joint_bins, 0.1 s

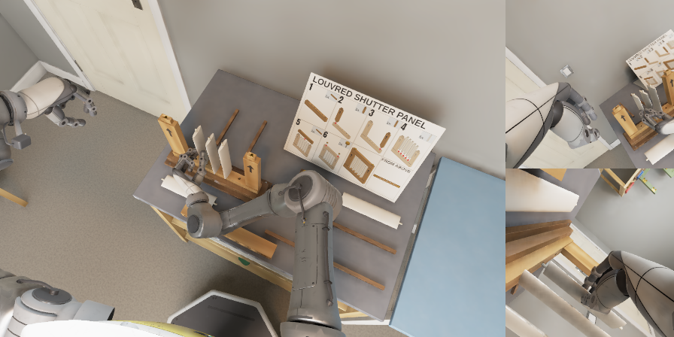R joints 81 11 -119 95 -27 -81 39, 599 173 165, 100 -7 4, 8 99 -8, 2, tips 17 38 134, 26 58 135, 6 56 135, -11 42 62. L joints 19 82 19 137 84 -80 38, 504 369 445, 19 -10 -98, -94 27 -21, 15, tips 16 -33 134, 25 -64 136, 6 -64 135, -11 -41 63. Torso joints 736. Base. Camera 184 -133 1100, 40 12 -91, 26 -97 -2

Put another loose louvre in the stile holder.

125 129 130 127 126 129 125 0 128 128 128 128 128 128 128 128 128 128 128 128 129 128 128 128 128 128 128 37 128 128 128 128 128 128 128 128 128 128 128 128 127 128 128 128
